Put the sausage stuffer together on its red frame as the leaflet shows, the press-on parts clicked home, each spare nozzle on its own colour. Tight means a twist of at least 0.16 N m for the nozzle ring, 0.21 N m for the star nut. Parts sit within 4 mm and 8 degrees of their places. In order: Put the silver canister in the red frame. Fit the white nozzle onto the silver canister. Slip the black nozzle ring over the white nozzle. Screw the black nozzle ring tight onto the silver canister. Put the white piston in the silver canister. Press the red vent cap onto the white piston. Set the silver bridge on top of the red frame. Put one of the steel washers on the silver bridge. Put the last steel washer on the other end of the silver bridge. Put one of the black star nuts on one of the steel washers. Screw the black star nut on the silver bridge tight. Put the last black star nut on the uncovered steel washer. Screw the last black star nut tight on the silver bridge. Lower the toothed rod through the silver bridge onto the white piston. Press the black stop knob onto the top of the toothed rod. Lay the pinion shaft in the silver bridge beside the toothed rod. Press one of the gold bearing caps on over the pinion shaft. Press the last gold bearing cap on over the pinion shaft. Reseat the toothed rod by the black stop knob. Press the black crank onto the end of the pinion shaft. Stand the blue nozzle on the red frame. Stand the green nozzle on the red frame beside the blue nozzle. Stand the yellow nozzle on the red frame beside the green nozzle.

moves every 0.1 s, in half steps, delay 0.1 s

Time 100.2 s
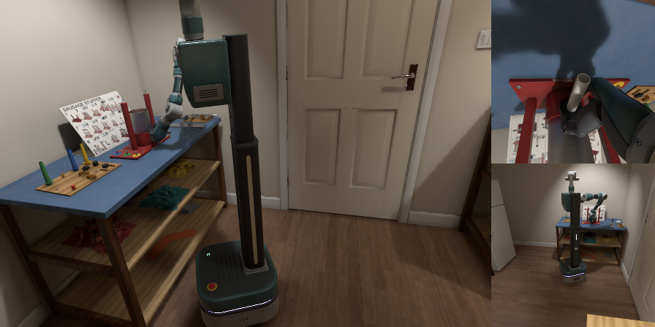C525 R364629638425517564487591461051t515514625i524579625m506579625r490540565l478539559e421526652

R503500497522500491500t500504500i500495500m500495500
Rt499499500i500495500m500499500
Rt500505499i500498500m500497499
Rt500514498i499494499m500493498r500501498l500500498
R500498500499500503500t501522496i499490498m500490497r500500497
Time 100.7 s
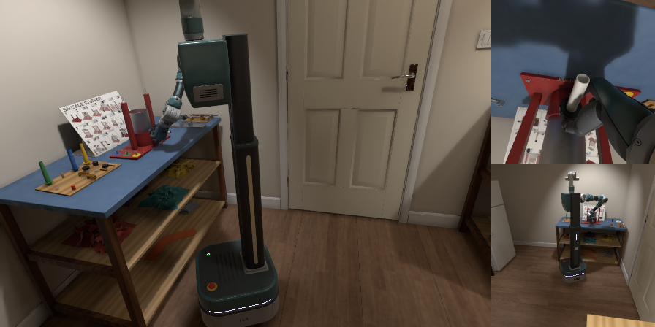C525 R364629638426512566492596474046t515515625i524576626m506577626r490540566l479539560e427535653

R502498499491500505500m500490497l501500497
R502496499481500506500t502522495i499488498m499488497r500500497
R500496500469500510500r500500497l501501497
R500496500462500512500r500500497e460436487
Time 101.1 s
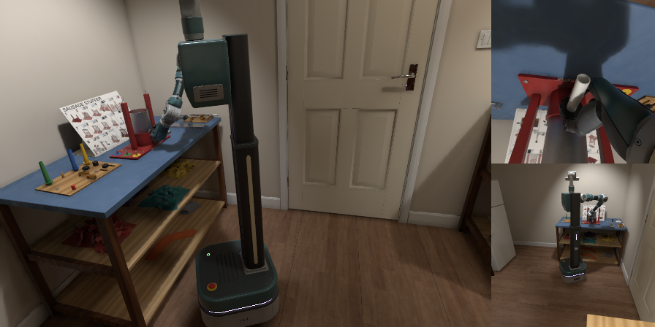C525 R364629638425514565489594467043t514518624i524576625m506576625r490540563l479539557e424531653

R502496499460500513500m500488497r500500497l500500498
R502496499458500513500t503521496r500500497l500500498
R503496501458500513500
R503496501458500513500r500501498l500501498
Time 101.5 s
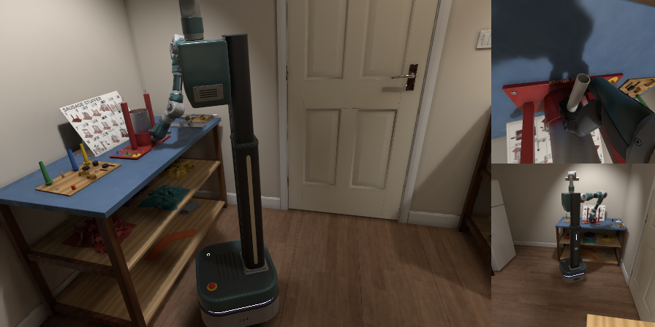C525 R364629638423525559482580442043t515518624i524575625m506576625r491540559l479540554e418520651

R503496501458500513500
R501496502458500513500
R501498502458500513500r499501499l500501499
R501498502458500513500
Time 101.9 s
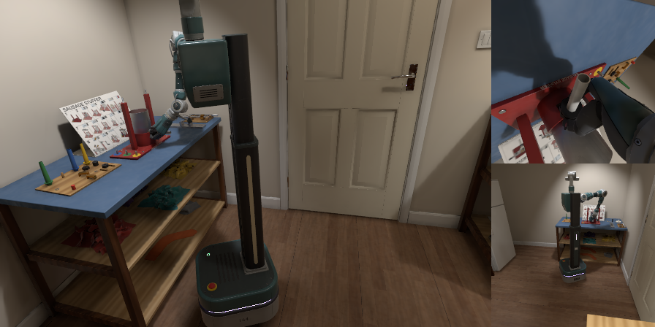C525 R364629638420535550476557421043t514518624i524575625m506576625r491541557l479541552e419517650

R503498501458500513500
R501498497504500499500t506521496r500502499
hold
hold
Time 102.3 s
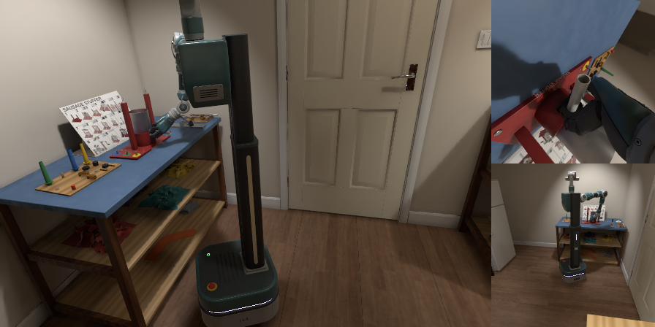C525 R364629639418538543473541413043t513518624i524575625m506576625r490542556l478542551e420517651

R501500497
hold
R502500499498500501500
R501498502475502508500
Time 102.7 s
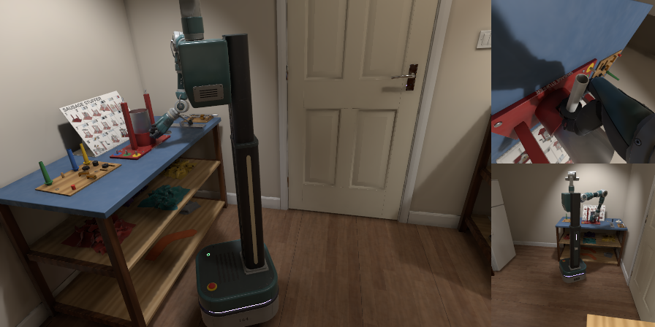C525 R364629639419538545474545415043t516517624i524575625m506575625r490543556l478542551e420517651

R501498502450502516500
R503498501454500514500t506523495
hold
Rt510522496
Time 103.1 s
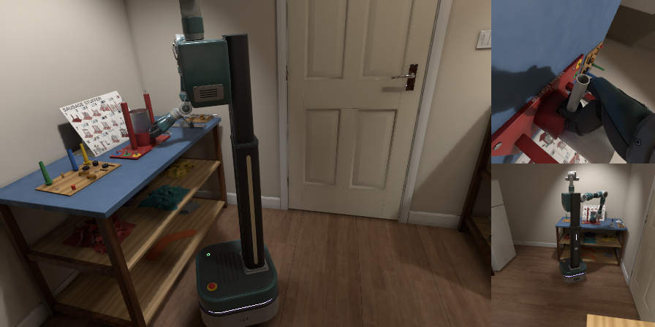C525 R364629639416542535471520406043t511518624i525575626m507576626r490543556l478542551e421520652

R501498497500500500500
Rt512522495i497488497
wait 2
Rt513522495
Rt510517497i498491498m499490497
R497498499t503506500i499497500m500497500
R498496501t499500500i500501500m500501500
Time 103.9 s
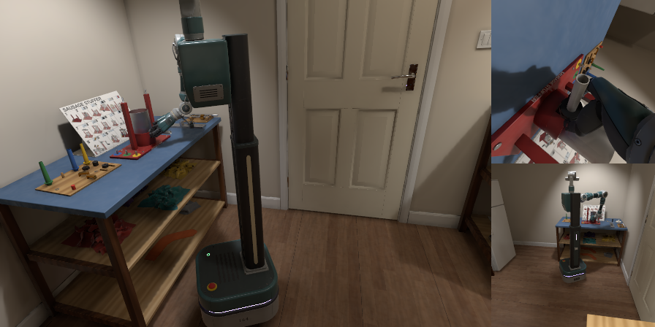C525 R364629639416541536471521407043t512518624i525575625m507576626r490543556l478542551e421520652

R511484494t500499500i500501500
R525468486498502501500t500498500i500502500m500502500
R527448479t500497500i500501500m500502500
R518432478t503503501i499499500m499497500r500497510l501498509
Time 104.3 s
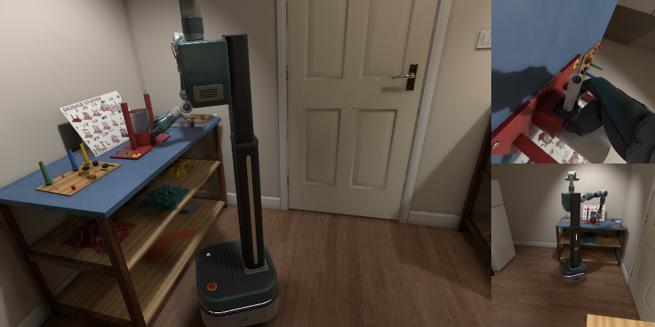C525 R366626638416542535471520407047t512516624i525579626m507578626r490543556l478542551e420517651

R509418482t504507500i499497500m499495499l501498508
R505414488t503502500m500497499l500498507
R503426495t501504499i499496499m500497499l500500502
R500446500t500499500i500498500m500499500r500500501
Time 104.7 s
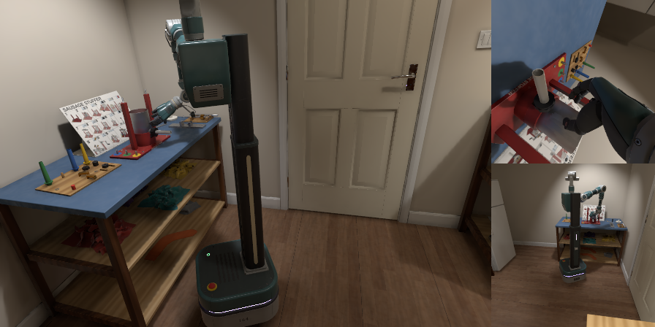C525 R369610635417542536470520407040t515520624i524576626m506575625r490540565l479539559e415500645

R500470500
Rm500501500
Rm500501500
hold
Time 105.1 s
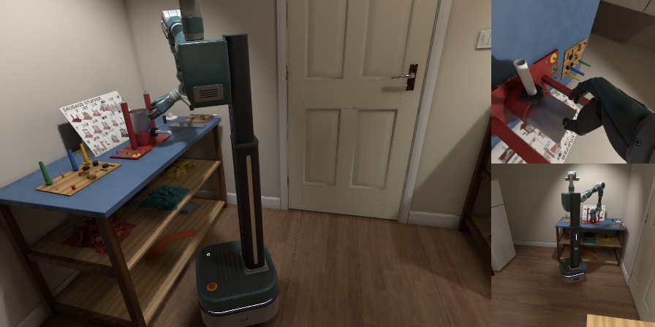C525 R369603635417542536470520407040t515519624i524574626m506574625r490540566l479539560e414493641

hold
B500497497
B500491491
B499484485
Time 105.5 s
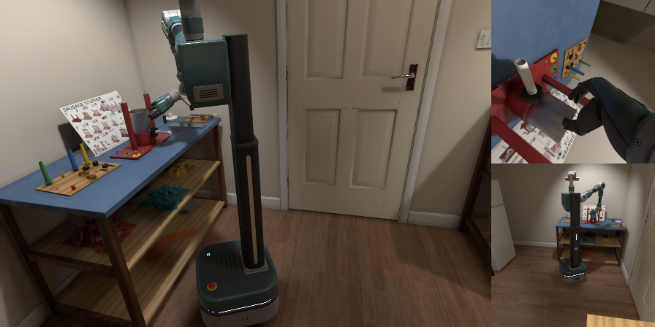C525 R369602635417542536470520407040t515519624i524574626m506575625r490540566l479539560e415493641

B499477479
B498471474
B498466469
B498462465
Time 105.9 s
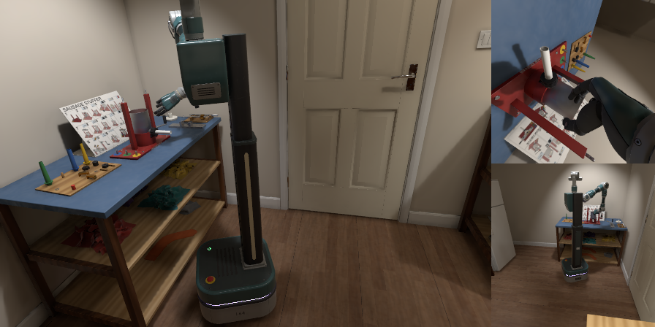C525 R375603652419542541464520409040t515519624i524574626m506575625r490540566l479539560e420493653

B498458461
B497455458
B496453456
R504498498 B496453455
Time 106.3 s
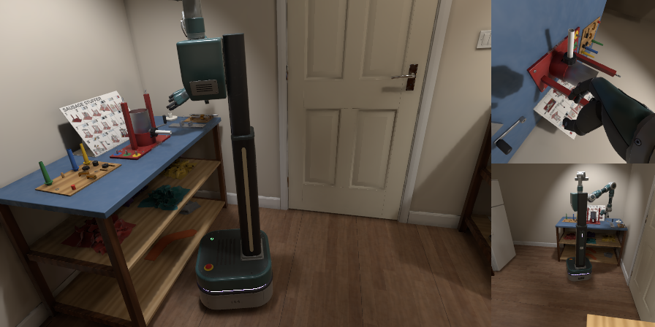C525 R387603680425542551453520414040t515519624i524574626m506575625r490540566l479539560e432493675

B497452455
B497453456
B497454458
B497457460
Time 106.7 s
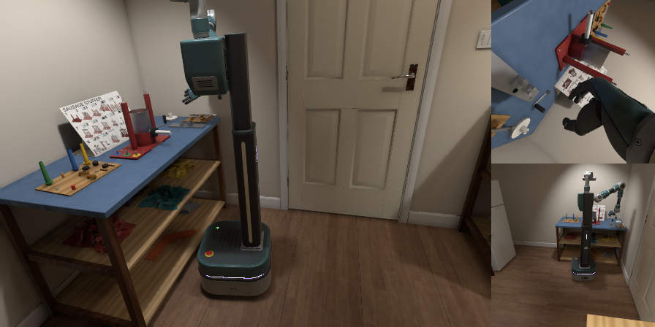C525 R405603710432542560442520421040t515519624i524574626m506575625r490540566l479539560e449493698

B498461463
B498465467
B498470472
B498475477
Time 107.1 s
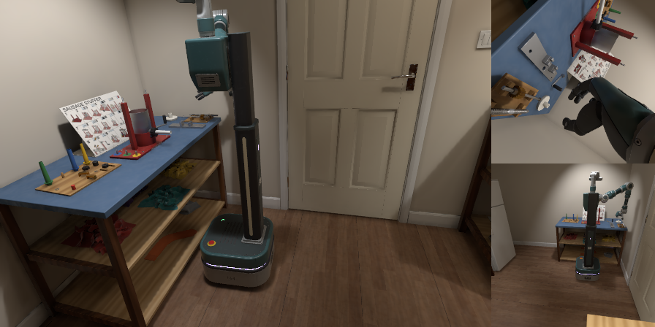C525 R423603731439542567434520427040t515519624i524574626m506575625r490540566l479539560e465493716

B499481482
B500488488
B500495495
hold
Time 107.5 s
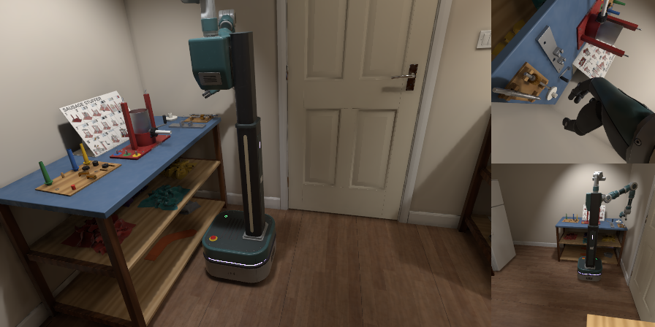C525 R431603740442542570431520430040t515519624i524574626m506575625r490540566l479539560e474493725

hold
hold
hold
R489504503494510506500
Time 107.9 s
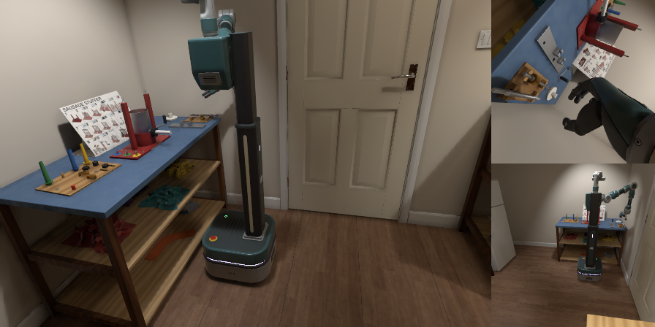C525 R431602740442542570431520430040t515519624i524574626m506575625r490540566l479539560e475493725

R473506504489522511500
R459512507481536515500
R452514511479544518500
R443516514476548521500
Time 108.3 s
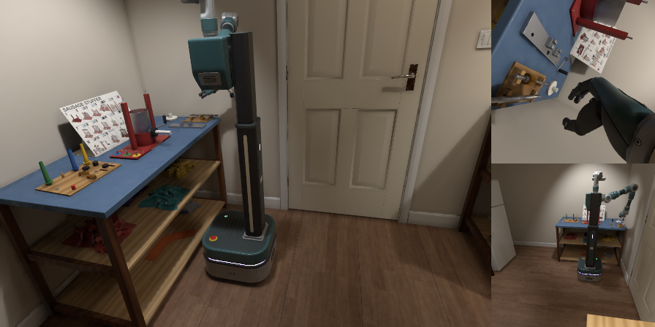C525 R425605742452545575418507443040t515519624i524574626m506575625r490540566l479539560e478497726

R442516515473548521500
R439516515472548522500
R439518515472548522500
R439518518473550521500
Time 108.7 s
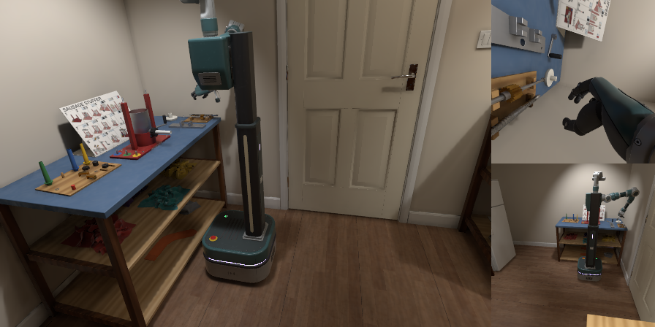C525 R413609746472555579404485476040t515519624i524574626m506575625r490540566l479539560e485509729

R439516518473550521500
R438514519472548522500
R436514521472548522500
R436516524472548522500
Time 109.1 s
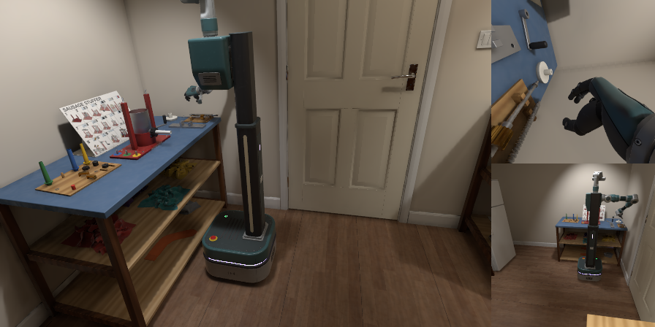C525 R400613750490568572406469516040t515519624i524574626m506575625r490540566l479539560e489530731

R436516524470548521500
R436516524470548521500
R435516522470548521500
R436516524470548518500
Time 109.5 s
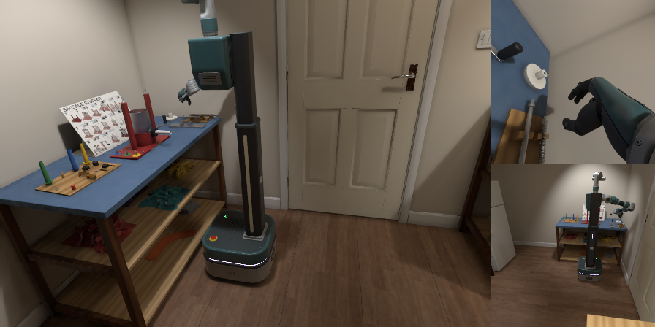C525 R387617755501583556424464554040t515519624i524574626m506575625r490540566l479539560e485555728

R435516525470548518500
R435516525470548518500
R436516526470548518500
R436516526470548518500
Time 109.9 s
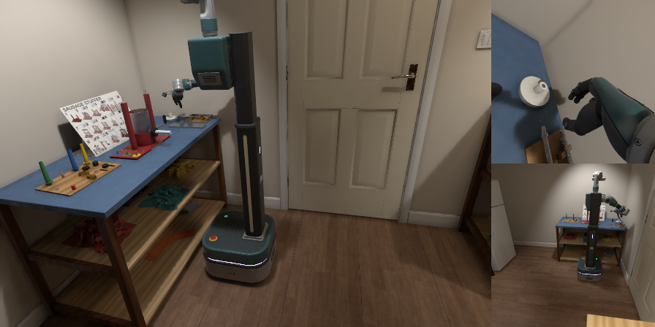C525 R373621760506594533453473584040t515519624i524574626m506575625r490540566l479539560e469574721

R438518525470548518500
R442518524470546515500
R449516522473544513500
R462512515480536511500
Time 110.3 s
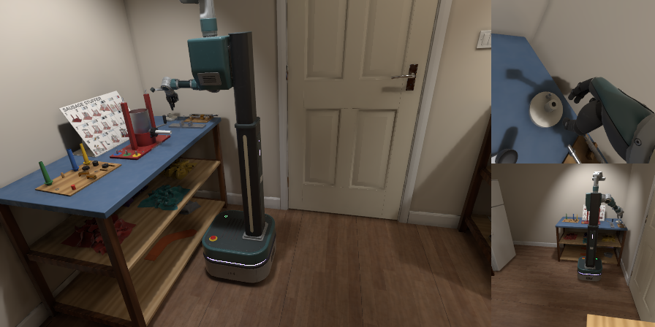C525 R359626765502600508487492599040t515519624i524574626m506575625r490540566l479539560e446580713

R474508508487526507500
R489502506494514503500
R499498501499504501500
hold
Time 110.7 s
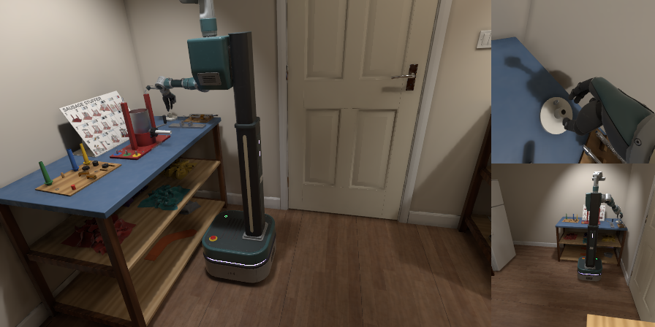C525 R354628766499600499503501600040t515519624i524574626m506575625r490540566l479539560e432577708

hold
hold
R501498499
R501504499
R501518496
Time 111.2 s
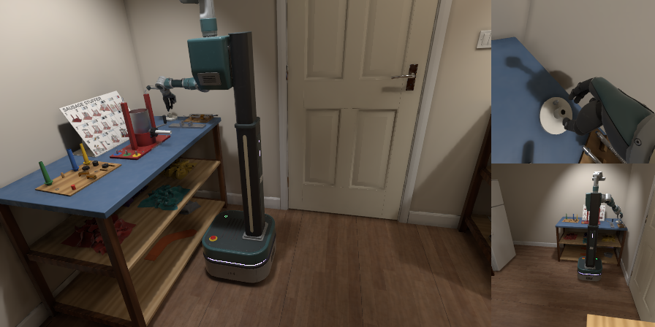C525 R354628766498600499503501600040t515519624i524574626m506575625r490540566l479539560e432577709

R500532494
R500540494
R501538496
R504530496
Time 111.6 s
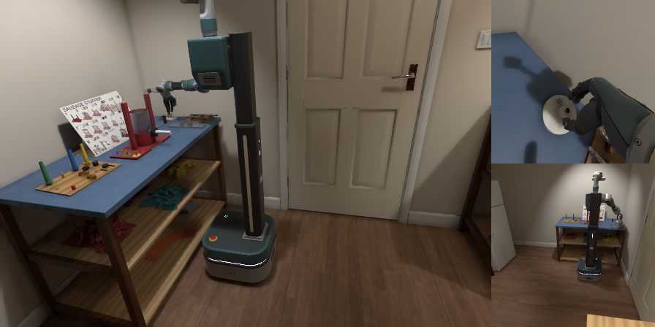C525 R354634766498600499503501600040t515519624i524574626m506575625r490540566l479539560e431579707

R503516497
R503506497
hold
hold
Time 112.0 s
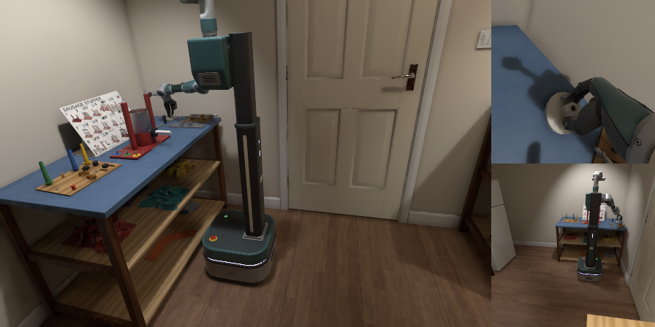C525 R354639766498600499503501600040t515519624i524574626m506575625r490540566l479539560e430579706

Rt500505500i500494499m500496500
hold
Ri500495500m500496500
Rt500504500i500496500m500496500
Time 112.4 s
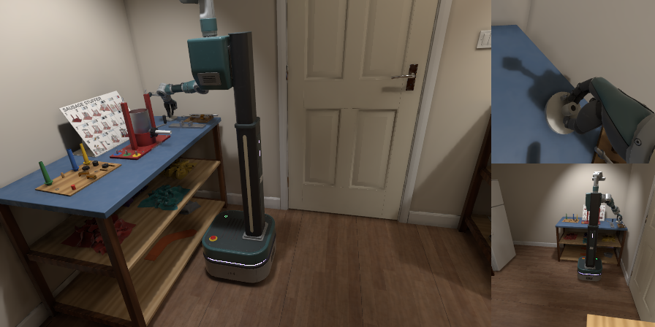C525 R354639766498600499503501600032t515523624i524569625m506571625r490540566l479539560e430580706

Ri500496500m500496500
Rt500504500i500495500m500496500
Rt500504500i500496500m500496500
Rt500501500i500496500m500496500
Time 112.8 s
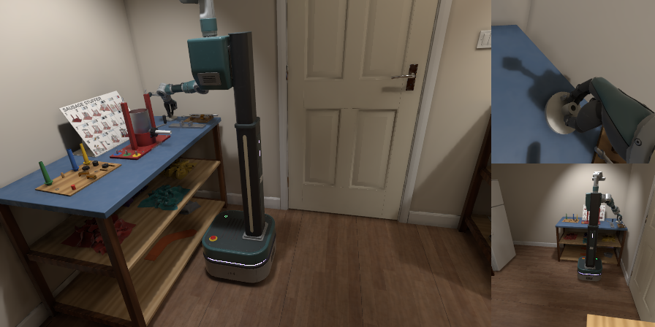C525 R354639766498600499503501600024t515527624i524564625m506566625r490540566l479539560e430580706

Rt500499500i499500500m500496500
Rm500496500
Rt500499500i500501500m500496500
Rt500502500i500499500m501500500
Rt501508498i500496499m500498499r500500499l500500499
Rt501511497i499495498m500497498r500500497l500500497
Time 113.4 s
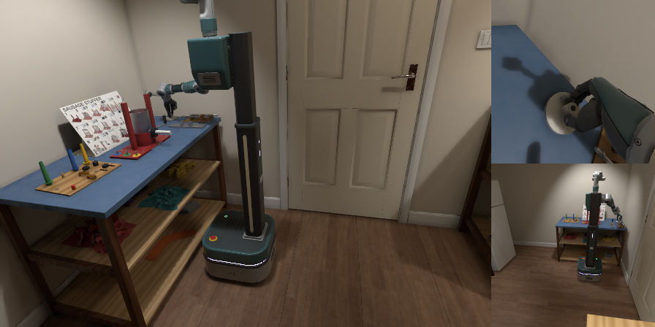C525 R354639766498600499503501600022t515526625i524564625m506561625r490540566l479539560e430579706

Rt501509498i500496499l501500497
Rt501509498i499495499m500496498r500500497
Rt501511498i499494499m499495498r500500497l501501498
Ri499494498l500500498
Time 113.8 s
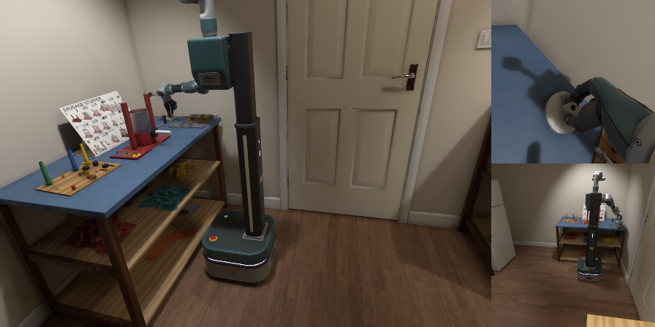C525 R354639766498600499503501600019t515528624i524562625m507562625r490540563l479539557e430580706

Rt501512497i499493498m500494498r500500497l500500498
Rt501513497r500500497l500500498
Rm500494498l500501498
Ri499493498r500501498l500501498
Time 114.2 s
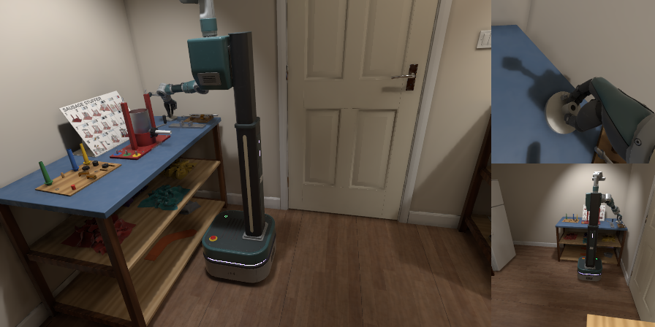C525 R354639766498600499503501600018t515528624i524562625m506561625r490540559l479540554e430580706

Ri499492498m499493498r500501498l500501498
Rt501514496
Rm500493497r499501499l500501499
Rt501515496l500501499
R503494497r500501499
R503478497t502516495i499492497r500502499
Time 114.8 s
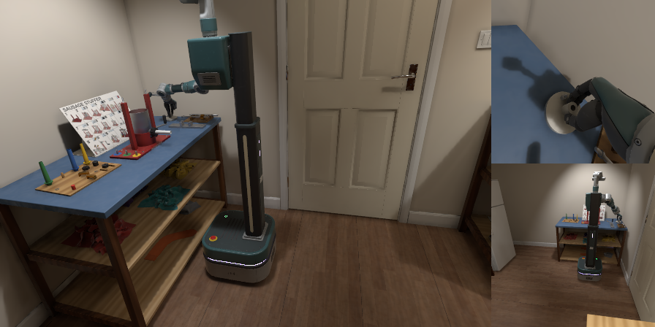C525 R354639766498600499503501600018t515529624i524562625m506560625r490541557l478542551e430579706

R503456497
R501430499t502517495i498491497m499493497
R501412496e508478523
R501402496e505472525
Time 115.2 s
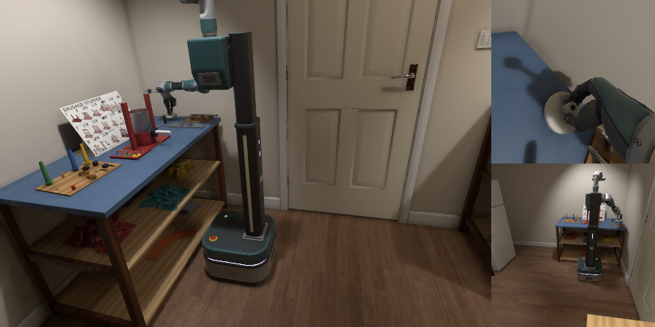C525 R354631766498600499503501600017t515529624i524562625m506561625r490543556l478542551e432579708

R503400497
R501398499
R500398497
R500404497
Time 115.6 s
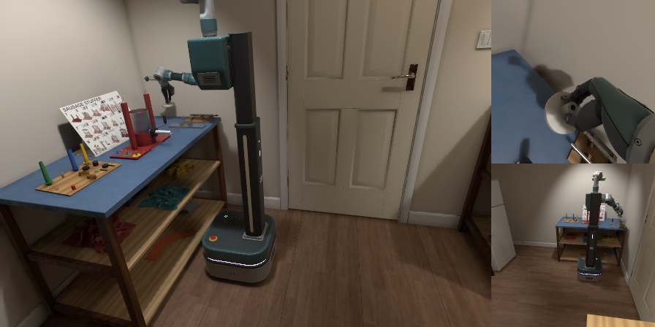C525 R354611766498600499503501600017t515529624i523562625m506560625r490543556l478542551e434573712

R501414496
R503432497
R503450497
R501474499
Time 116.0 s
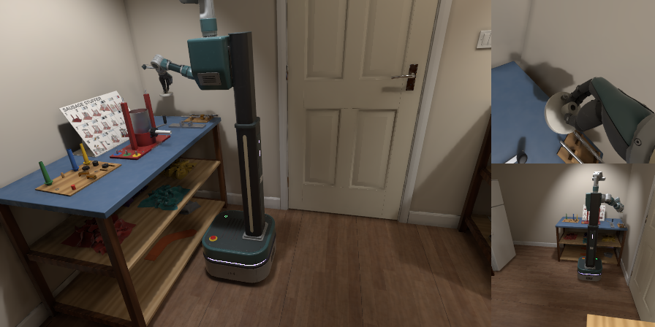C525 R354593766498600499503501600017t515529624i523562625m506560625r490543556l478542551e432568715

R501488499
hold
Rt500516495
R501498496 B500501500
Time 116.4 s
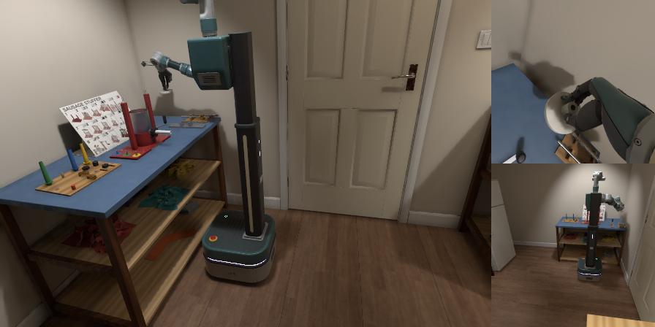C525 R354590766498600499503501600017t515529624i523562625m506560625r490543556l478542551e431566715

B500506500
B500515500
B500526499
R500494492503500500500 B500537499
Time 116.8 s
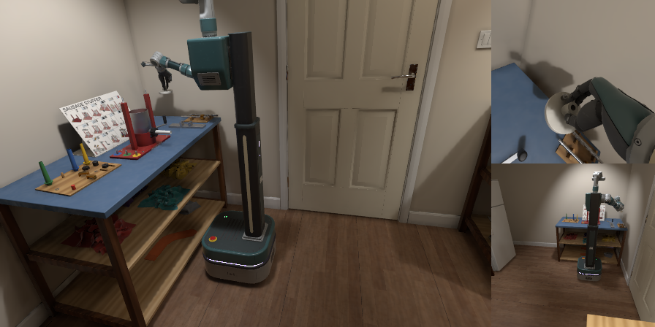C525 R354590764498600499503501600017t514529624i523562625m506561625r490543556l478542551e430566713

B500547499
B500554499
B500560498
B500565498
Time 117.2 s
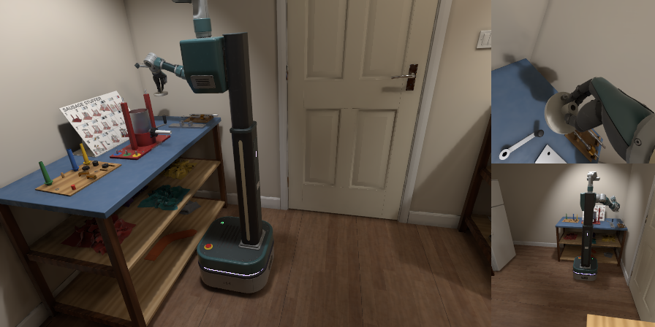C525 R349590746498600500503500600017t514529624i523562625m506561625r490543556l478542551e426567695

B499568498
B499569499
B500568499
B500566498
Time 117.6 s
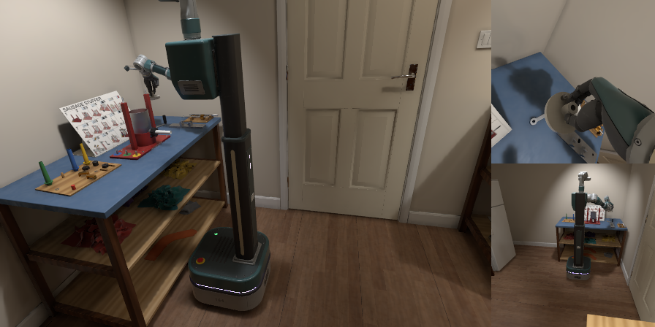C525 R342590719498600500504500600017t514529624i523562625m506561625r490543556l478542551e419567668

B500561498
B500556498
B500548499
B500539499
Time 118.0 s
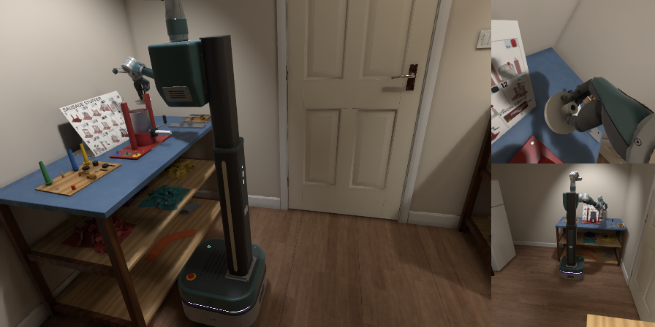C525 R335590694498600500504500600017t514529624i523562625m506561625r490543556l478542551e412566643

B500529499
B500519499
B500509500
hold
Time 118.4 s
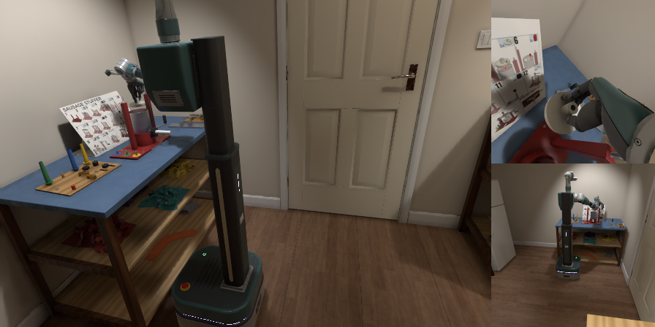C525 R332590682499600500504500600017t514529624i523562625m506561625r490543556l478542551e408566630

hold
hold
hold
hold
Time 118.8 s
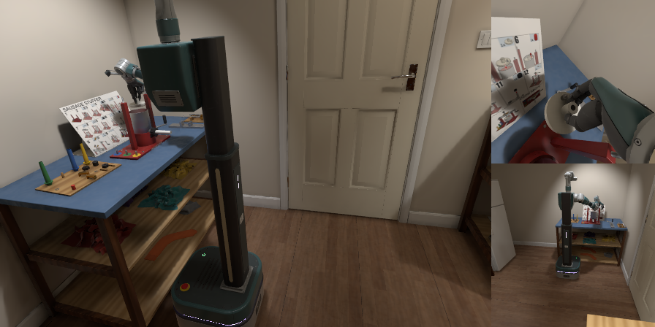C525 R332590682498600500504500600017t514529624i523562625m506561625r490543556l478542551e408566630

hold
hold
hold
Re501492504
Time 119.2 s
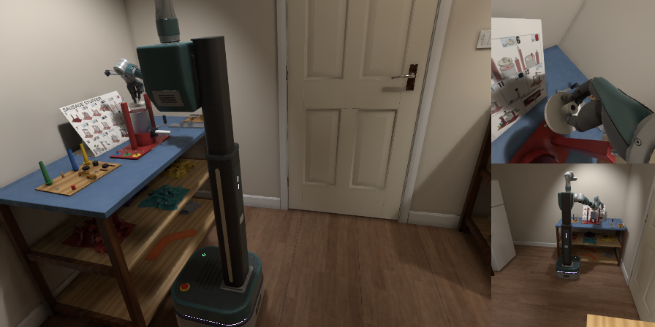C525 R332590682498600500504500600017t514529624i523562625m506561625r490543556l478542551e408567630

Re510478515
Re516466524
Re514462525
Re514462523
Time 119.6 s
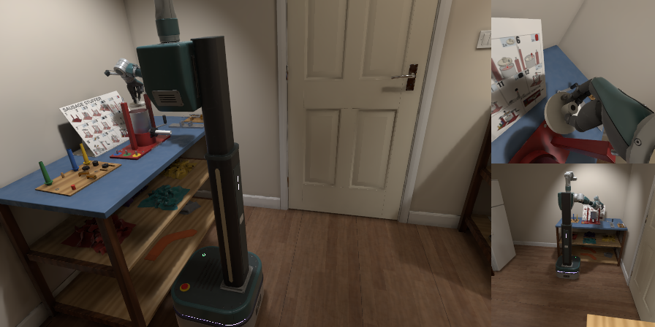C525 R332590681499600500504500600017t514529624i523562625m506561625r490543556l478542551e410563632

Re513460521
R503496497e510460518
R504496499e509460517
Re506460514
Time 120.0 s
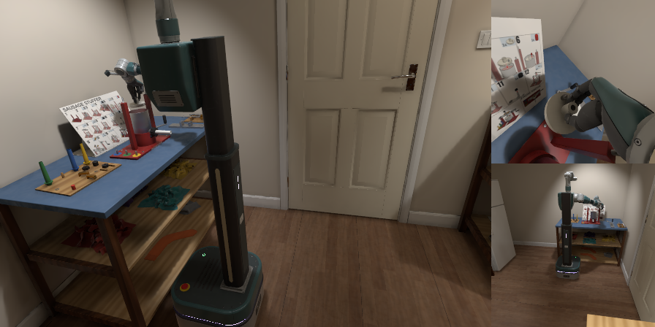C525 R332590681499600500504500600017t514529624i523562625m506561625r490543556l478542551e413555637

R501496499e503460511
Re501460510
Re500460508
R504496499e501462507
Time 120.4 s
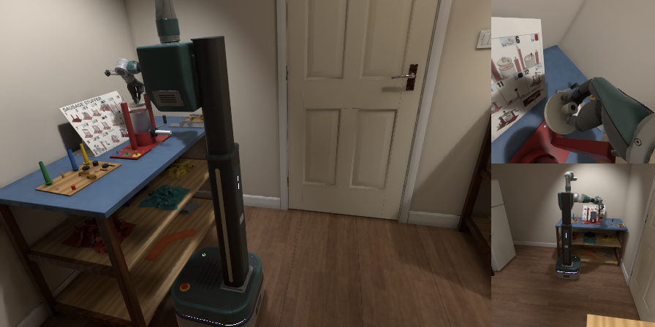C525 R332590681499600500504500600017t514529624i523562625m506561625r490543556l478542551e414546640

Re497460506
Re500464503
Re496466501
hold
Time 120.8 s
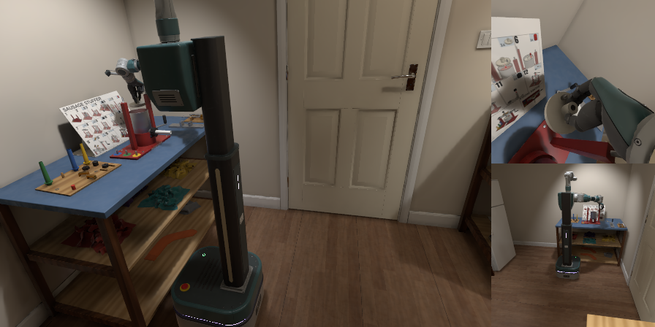C525 R332590681499600500504500600017t514529624i523562625m506561625r490543556l478542551e415538641

hold
hold
R501486487489506500500
R500470477477510500500
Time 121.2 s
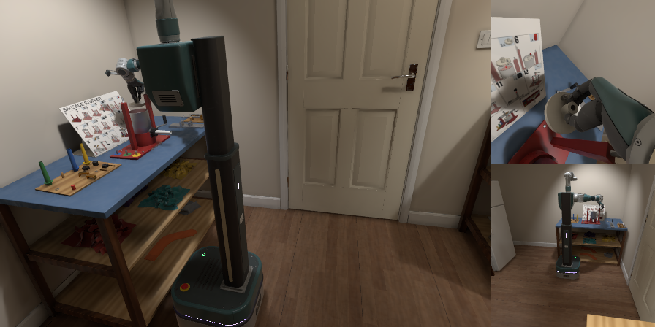C525 R332590681499600499505501600017t514529624i523562625m506561625r490543556l478542551e415535642

R493442465472514500500
R490420453470516499500e465466488
R487406445475518497500e459460482
R488406441482520496500e459462479
